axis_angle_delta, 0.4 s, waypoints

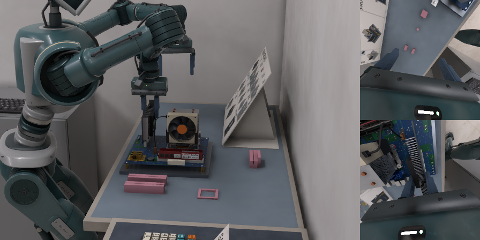R 312 -56 133, 4 8 -100, -94 33 -1, 27. L 445 154 213, 0 0 -100, -99 10 0, 103. Base. Camera 15 -1738 708, 22 92 -33, 97 -23 0

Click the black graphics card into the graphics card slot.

right position: 0.0 0.0 -0.6; rotation: -0.92 0.35 0.14 0.1; gripper: 0.0
left position: 0.0 0.0 0.0
base: 0.0 0.0 0.0
